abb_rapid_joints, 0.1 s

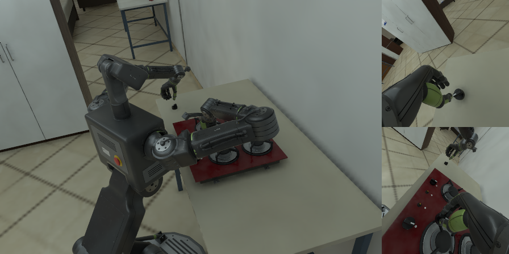R joints 113 47 -112 133 75 -45 39, 365 -65 152, 0 -1 -100, 58 82 -1, 7, tips 14 35 125, 20 57 126, 4 57 126, -13 50 122, -28 52 109. L joints 97 36 -120 55 76 -87 116, 594 442 80, 1 0 -100, 10 -100 0, 19, tips 15 -30 124, 21 -63 125, 4 -64 125, -13 -64 122, -28 -66 109. Torso joints 396. Base. Camera -432 -902 983, 54 63 -56, 70 -70 -11
T_ROB_R: MoveAbsJ [113.0,46.6,-112.2,132.8,75.1,-44.9,39.2], vmax, fine, tool0;
T_ROB_R: g_MoveTo 7.1;
T_ROB_R: Set_thumb [14.2,35.1,124.6];
T_ROB_R: Set_index [20.4,56.9,125.6];
T_ROB_R: Set_middle [3.5,57.4,125.7];
T_ROB_R: Set_ring [-12.7,49.6,122.0];
T_ROB_R: Set_little [-27.7,52.3,109.4];
T_ROB_L: MoveAbsJ [97.1,35.5,-120.0,54.7,75.9,-87.2,116.5], vmax, fine, tool0;
T_ROB_L: g_MoveTo 18.8;
T_ROB_L: Set_thumb [14.8,-29.8,124.4];
T_ROB_L: Set_index [20.6,-63.4,125.2];
T_ROB_L: Set_middle [4.1,-63.8,124.9];
T_ROB_L: Set_ring [-12.5,-64.3,121.9];
T_ROB_L: Set_little [-27.7,-66.1,109.2];
Set_torso [396.5];
Set_base [0.0,0.0,0.0];

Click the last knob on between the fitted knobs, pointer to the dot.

T_ROB_R: MoveAbsJ [109.3,37.2,-111.0,134.4,65.4,-45.5,51.3], vmax, fine, tool0;
T_ROB_R: g_MoveTo 0.0;
T_ROB_R: Set_thumb [15.5,51.1,119.4];
T_ROB_R: Set_index [20.0,46.8,121.7];
T_ROB_R: Set_middle [4.2,51.3,122.7];
T_ROB_R: Set_ring [-12.7,50.4,122.0];
T_ROB_R: Set_little [-27.6,52.7,109.4];
T_ROB_L: MoveAbsJ [97.0,35.5,-120.0,55.2,75.7,-87.1,117.0], vmax, fine, tool0;
T_ROB_L: g_MoveTo 19.2;
T_ROB_L: Set_thumb [15.2,-29.5,124.3];
T_ROB_L: Set_index [20.6,-63.9,125.3];
T_ROB_L: Set_ring [-12.5,-64.4,121.9];
T_ROB_L: Set_little [-27.6,-66.2,109.2];
Set_torso [397.4];
